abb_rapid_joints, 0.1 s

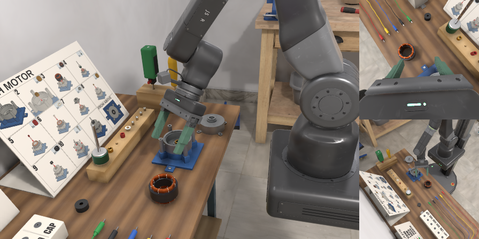R joints 6 29 115 65 34 64, 421 47 110, 34 47 -81, 81 -58 1, 82. Torso joints 488. Camera 178 674 579, 27 -81 -52, -96 -27 -7
MoveAbsJ [6.1,29.3,115.0,65.1,34.0,63.9], vmax, fine, tool0;
g_MoveTo 82.2;
Set_torso [487.7];

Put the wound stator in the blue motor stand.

MoveAbsJ [1.7,30.5,113.5,62.5,36.7,62.6], vmax, fine, tool0;
g_MoveTo 85.2;
